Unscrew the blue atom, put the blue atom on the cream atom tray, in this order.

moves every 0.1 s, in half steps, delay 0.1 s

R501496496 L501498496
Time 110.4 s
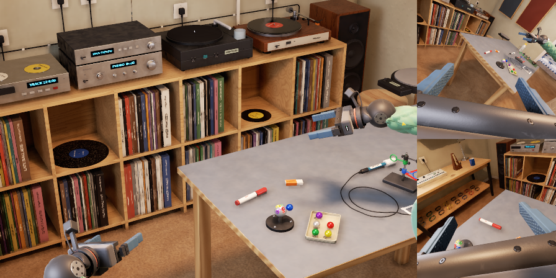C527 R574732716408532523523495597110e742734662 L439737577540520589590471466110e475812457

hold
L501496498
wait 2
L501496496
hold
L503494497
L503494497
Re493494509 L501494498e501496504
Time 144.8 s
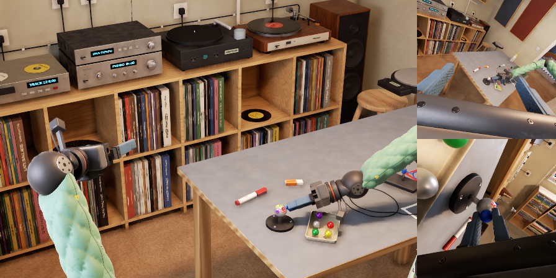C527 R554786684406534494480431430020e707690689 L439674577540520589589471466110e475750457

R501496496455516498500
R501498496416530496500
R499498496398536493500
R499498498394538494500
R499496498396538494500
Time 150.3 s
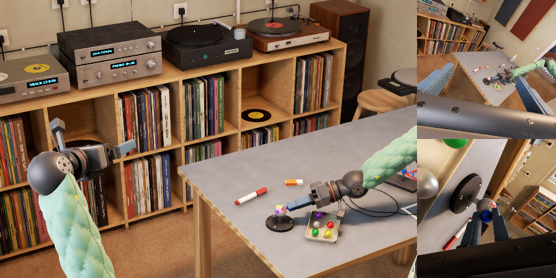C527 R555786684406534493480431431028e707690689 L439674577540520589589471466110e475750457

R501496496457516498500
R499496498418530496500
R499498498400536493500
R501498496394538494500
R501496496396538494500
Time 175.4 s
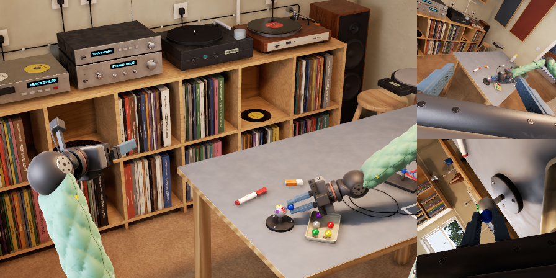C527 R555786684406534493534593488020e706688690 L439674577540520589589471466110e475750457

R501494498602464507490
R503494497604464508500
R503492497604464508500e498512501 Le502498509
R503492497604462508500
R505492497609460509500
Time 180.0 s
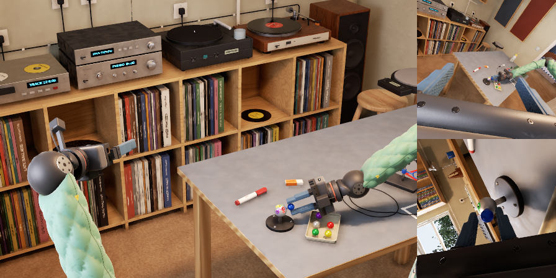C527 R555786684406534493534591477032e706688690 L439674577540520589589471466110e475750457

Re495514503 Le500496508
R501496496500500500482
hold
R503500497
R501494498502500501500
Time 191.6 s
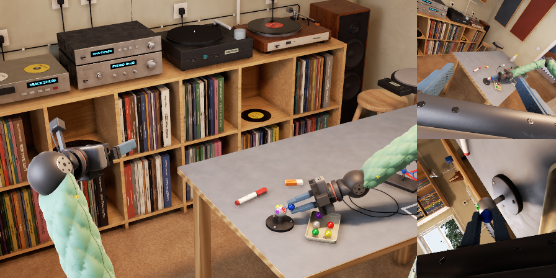C527 R555786684406534493534594496020e707688690 L439674577540520589589471466110e475749457

R503492497606464508500e495510503
R503492497606462508500e498512501 Le499500510
R505492497604462508500
R505492497604464508500
R505492497604462508500
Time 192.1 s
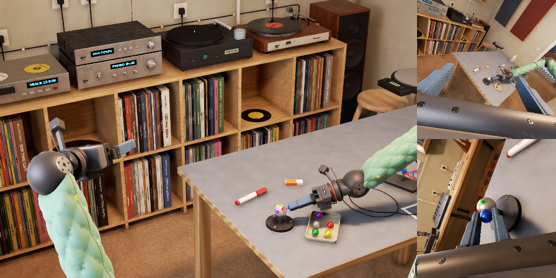C527 R555786684406534493513553584020e708689689 L439674577540520589589471466110e475749457

R505492497606462508500
R505492497606462508500
R505492497606462508500
R505492497606462508500
R505492497604462508500e498510501 Le500498508
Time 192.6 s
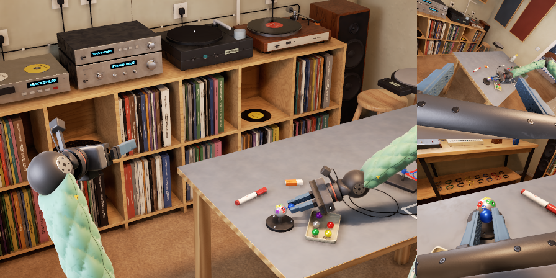C527 R555786684406534494479459589020e708689689 L439674577540520589589471466110e475749457

R505492497606462508500e498512501
R505492497604462508500
R505492497606462508500
R505492497606462508500
R505492497604462508500
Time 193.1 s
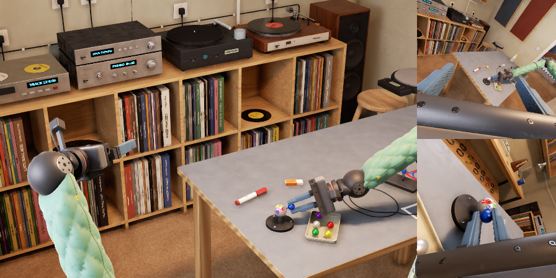C527 R555786684406534493466406504020e709690689 L439674577540520589589471466110e475749457

R505492497604462508500
R505492497597466508500
R505492497561480506500
R505492497524492503500
hold
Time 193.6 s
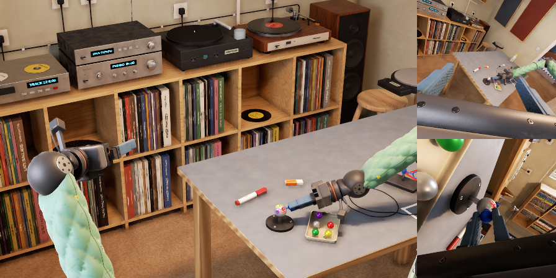C527 R555786684406534494479431431020e709691688 L439674577540520589589471466110e475749457

R505492497499500502500
hold
hold
R503492497499500502512
R501494496492504500500
R501494496455516498500
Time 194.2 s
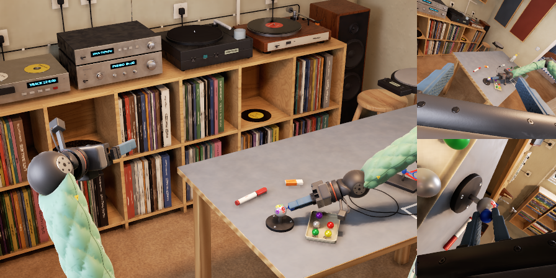C527 R555786684406534494480431431028e709690688 L439674577540520589589471466110e475749457

R501496496416530496500e488510505 Le500498508
R499498498398536495500
R499496498396538494500
R501500496398538495500
R501496496396538494500
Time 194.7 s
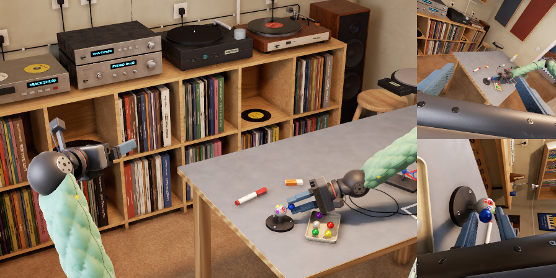C527 R555786684406534494466406509032e708690689 L439674577540520589589471466110e475749457

R501496496394538494500
R501496498394538494500
R501496498396538494500
R501496498396536494500
R501496496396538494500e492506506
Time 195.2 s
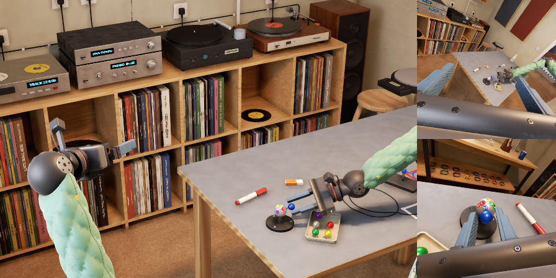C527 R555786684406534494480462590032e707689689 L439674577540520589589471466110e475749457

R501496498396538494500
R501496496398536493500
R501496496394538494500
R501496498396538494500
R501496498398536495500
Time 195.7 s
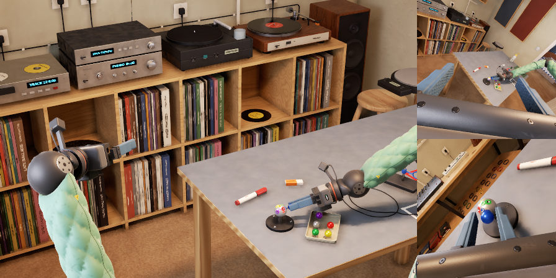C527 R555786684406534494515556582032e707689689 L439674577540520589589471466110e475749457

R501496498396538492500
R501496496394538492500e493510504 Le502498509
R503496497398536495500
R501496498402536496500
R501500496437522495500
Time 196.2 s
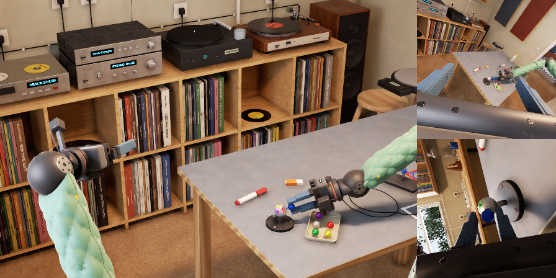C527 R556785684406533493534594492032e707689689 L439674577540520589590471466110e475749457

hold
R501496498498502499500
R502496499500500500482
R503496497500500500500
hold
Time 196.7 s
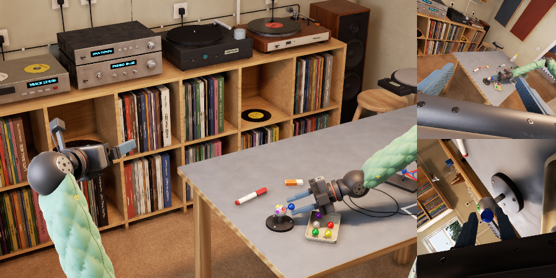C527 R555786684406534493534590473032e707689689 L439674577540520589589471466110e475749457

hold
R499494498
hold
R499494498508498500500
R499494498545484504490
R499494498583470506500
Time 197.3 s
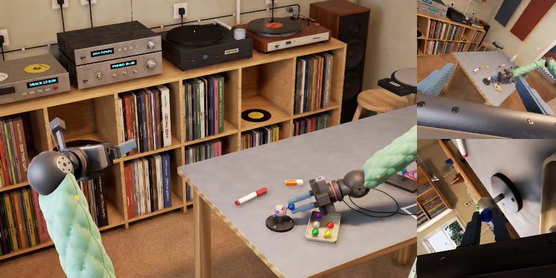C527 R556786684406534494535592480020e707689689 L439674577540520589589471466110e475749457

R501494498602464507500
R501494498608462509500
R501492498606462508500e495512503
R502492499604462508500
R502492499606462508500
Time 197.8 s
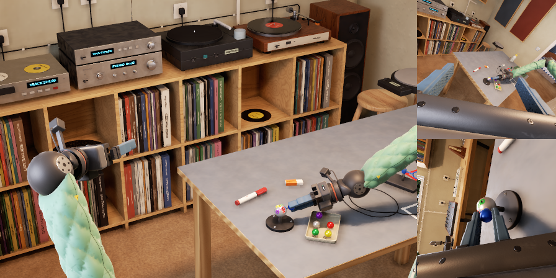C527 R556786684406534493520567571020e708689689 L439674577540520589589471466110e475750457

R503492497606462508500
R503492497604462508500
R503492497603462510500
R503492497605462510500
R503492497606462508500
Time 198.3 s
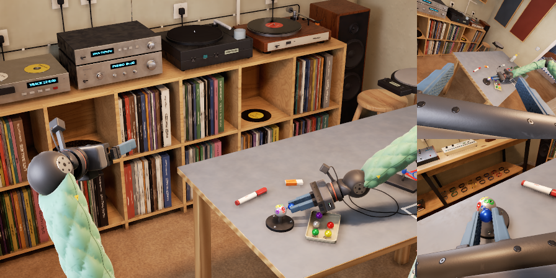C527 R556786684406534494485476596020e708689689 L439674577540520589589471466110e475750457

R503492497602462507500e498512501 Le501498511
R503492497604462508500
R503492497610460507500
R503492497609460509500
R503492497606462508500
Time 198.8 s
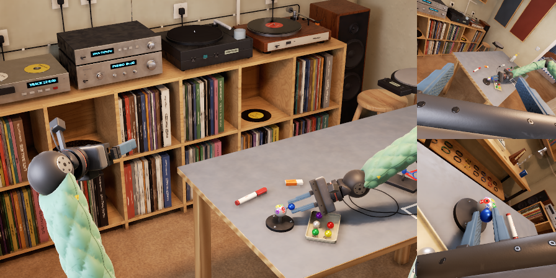C527 R556786684406534493465410525020e709691688 L439674577540520589590471466110e475750457

R503492497604462508500
R503492497606462508500
R503492497597466508500
R503492497563478505500
hold
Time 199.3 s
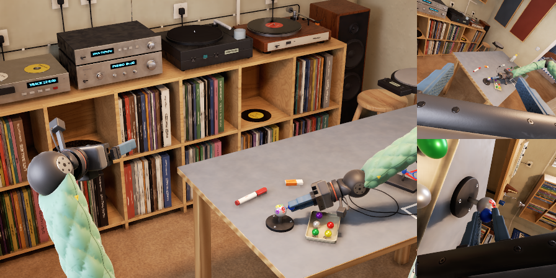C527 R556786684406534494478428434020e709691688 L439674577540520589589471466110e475750457

hold
R503494497499500502500
hold
hold
R501494496499500502512
R499494496492502500500
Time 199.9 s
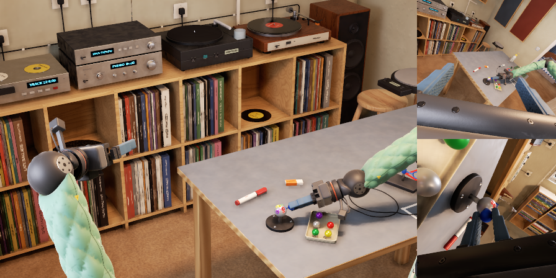C527 R556786684406534494480431430021e709691688 L439674577540520589589471466110e475750457

R499494496457516498500
R501498496418530496500e488510505 Le500496508
R499498496398536495500
R499496498394538494500
R501500496396538492500
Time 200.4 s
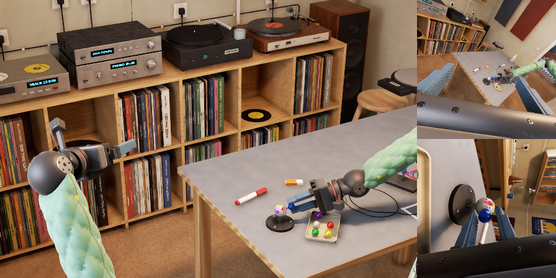C527 R555785684406534493466406498032e709691688 L439674577540520589590471466110e475749457

R501496498396538494500
R501496498398538495500
R502496499394538494500
R501496496396536494500
R501496496396538494500
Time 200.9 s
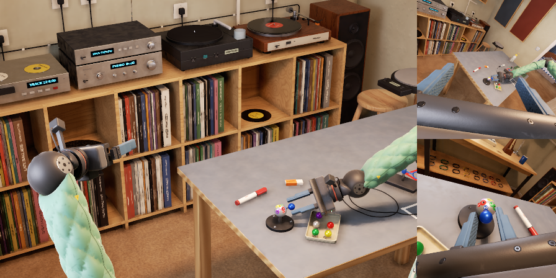C527 R556786684406534493478454586032e708690689 L439674577540520589589471466110e475749457

R501496498398538493500e491506504
R502496499396538492500
R501494498394538494500
R501496496396538494500
R501498496398538495500
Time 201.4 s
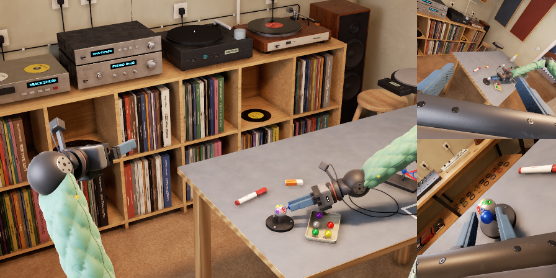C527 R556785684406534494511547587032e708689689 L439674577540520589589471466110e475750457

R501496496396538494500
R501496498396538494500
R501496498396538494500e493510504 Le500496508
R501496498396536494500
R501494498402534494500
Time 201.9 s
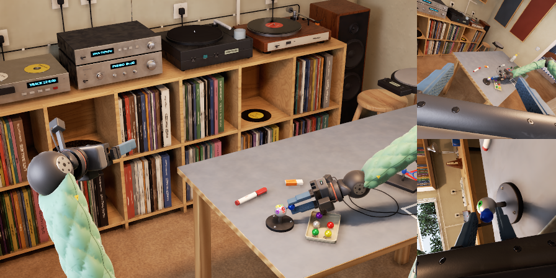C527 R555785684406533494533594501032e707689689 L439674577540520589589471466110e475749457

R503500497441522496500
R499496496478508498500
R501496496
R501496498500500500482
hold
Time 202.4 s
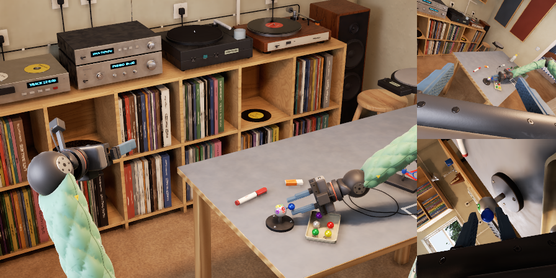C527 R555785684406534493534590473032e707689689 L439674577540520589589471466110e475749457

hold
hold
R501494498508498500500
R501494498545484504500
R501494498583470506490
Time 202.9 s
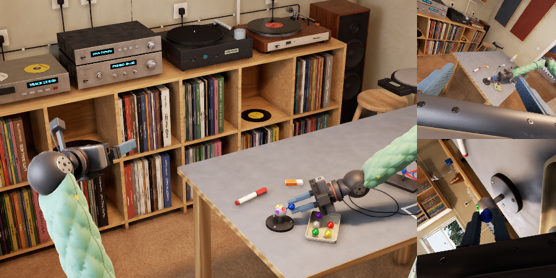C527 R556786684406534493535593488020e707689689 L439674577540520589589471466110e475749457

R501492498602464507500
R502492499606462508500
R502492499606462508500
R503492497606462508500e498512501 Le499498510
R503492497606462508500
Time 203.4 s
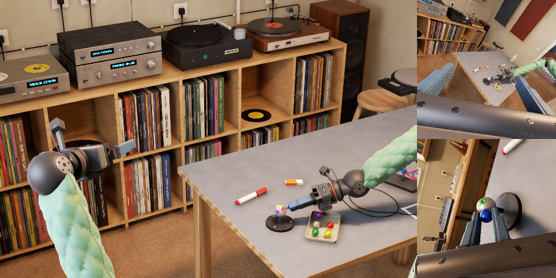C527 R556786684406535493517560578020e708689689 L439674577540520589589471466110e475749457

R505490497606462508500
R505490497601462509500
R505490497601462509500
R503490497605462510500
R503490497606462508500
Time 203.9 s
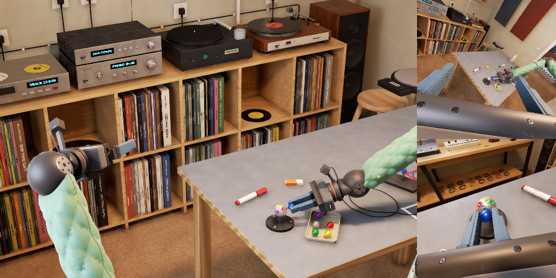C527 R556786684406534493482467593020e708690689 L439674577540520589589471466110e475750457

R503490497604462508500
R505490497603462510500e498510501 Le499498510
R505490497603462510500
R505490497604462508500
R505492497606464508500
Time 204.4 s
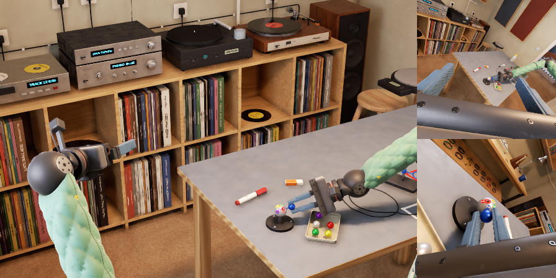C527 R556786684406535493465408515020e709691688 L439674577540520589589471466110e475750457

R505492495606462508500
R505492495606462508500
R505492495595464508500
R505492497559478506500
R505492497520492503500
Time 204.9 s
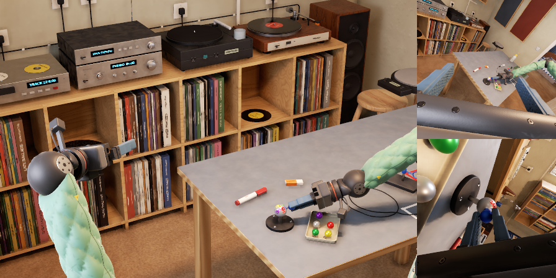C527 R556786684406534493479430432020e709691688 L439674577540520589589471466110e475750457

hold
hold
R503492497499502502512
R501494496494504500500
R501494496457516498500e488506505
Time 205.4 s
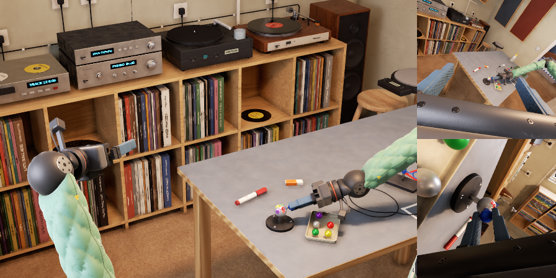C527 R556786684406534494479430432024e709691688 L439674577540520589589471466110e475750457

R501494496416530496500
R499496496398536495500
R499498496396538494500
R499498496396538494500 L501498498
R501496496396536494500e488504505
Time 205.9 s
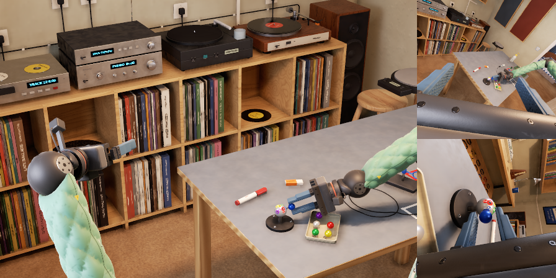C527 R556785684406534494466408520032e709690689 L439674577540520589589471466110e475750457

R501496496396536494500
R501494498398538493500
R501494498396538492500
R501494498398536495500
R501496498400536495500
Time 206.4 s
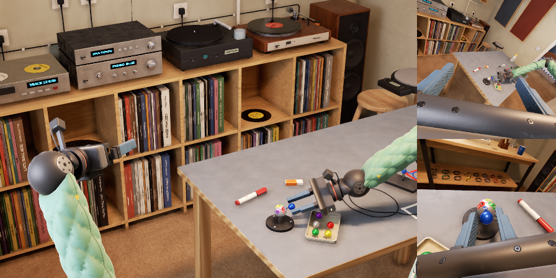C527 R556785684406534493483472594032e708689689 L439674577540520589589471466110e475750457

R501496498400536493500e491508504 Le500498506
R500496500400536493500 L501496496
R500494500400536493500
R502498499400536493500
R500498500402536494500
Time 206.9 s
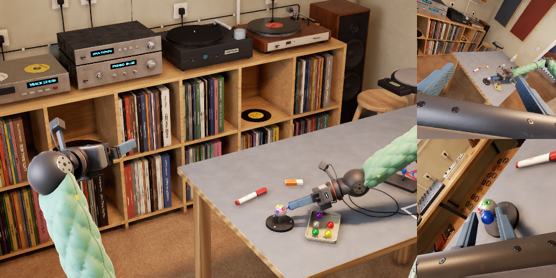C527 R555785684406534493516560579032e708689689 L439674577540520589589471466110e475749457

R500498500400536493500
R502498499402536494500
R502498499400536493500
R502500499396538494500e490508506
R501498498422528495500
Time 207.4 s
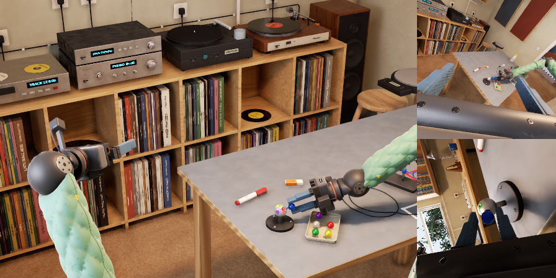C527 R556786685406534493534593489032e707689689 L439674577540520589589471466110e475750457

R501498498466512497500
hold
R501496496500500500482
hold
hold
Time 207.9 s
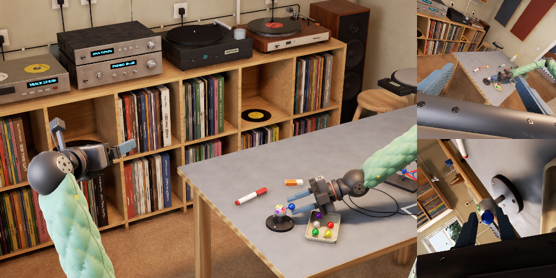C527 R556786685406534493535590473021e707689689 L439674577540520589589471466110e475750457

hold
R501494498502500501500
R501492498526492503500
R501492498565478505490
R501490498587468507500
R501490498595466508500
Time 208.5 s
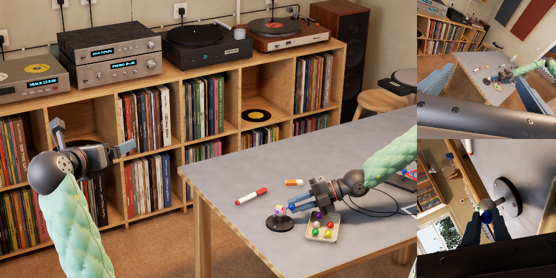C527 R556786685406534493534594506020e707689689 L439674577540520589589471466110e475750457

R501490496597466508500
R503490497595466508500e498512501 Le502498509
R503490497595466508500
R504488495599464509500
R504490495599464509500
